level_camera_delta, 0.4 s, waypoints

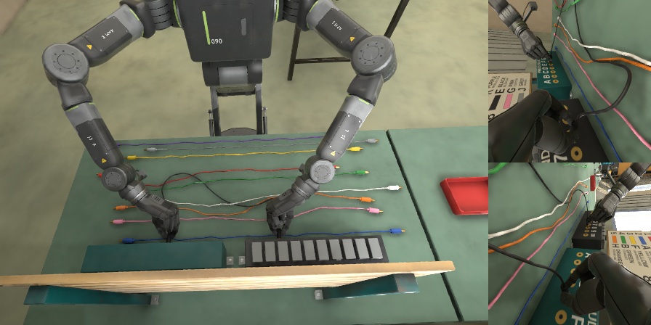R -248 746 185, 5 69 -72, 100 -2 5, 1, tips 15 35 124, 16 58 126, 7 45 62, -10 43 55, -22 42 51. L 81 748 194, -1 70 -72, 100 2 1, 2, tips 15 -35 124, 16 -58 125, 7 -45 62, -10 -43 56, -22 -42 51. Base. Camera 809, -3 87 50, 100 3 0

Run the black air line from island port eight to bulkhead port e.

R499500497500500500499t501511496i502488496m500500500r500500500l500500500 L500499497500500500499t502490497i502510496m500500501r500500500l501501501 B500500500
